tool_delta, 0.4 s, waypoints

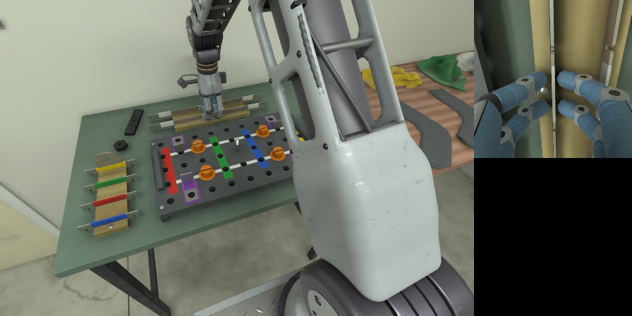R -84 452 624, 0 100 0, -34 0 94, 11, tips 18 -14 147, 18 13 146, -18 13 146, -18 -13 146. Camera 462, 0 73 68, 100 0 0

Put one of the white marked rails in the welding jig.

R500501503500500500490t500507500i500494500m500494500r500506500
